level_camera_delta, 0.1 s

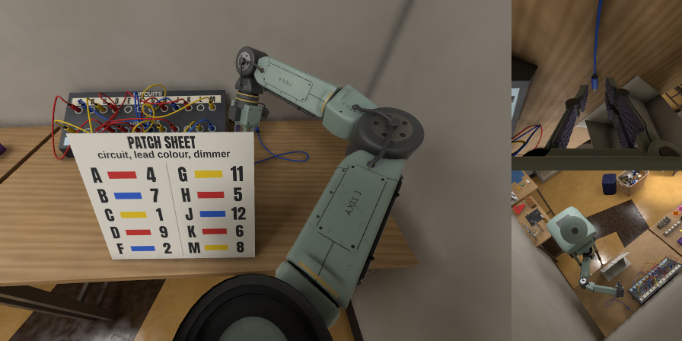R -52 408 460, -18 91 -36, 62 -18 -76, 29. Base. Head -2 47. Camera 1311, 0 73 68, 100 0 0

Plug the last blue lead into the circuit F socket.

R498503498497501502500 B500500500
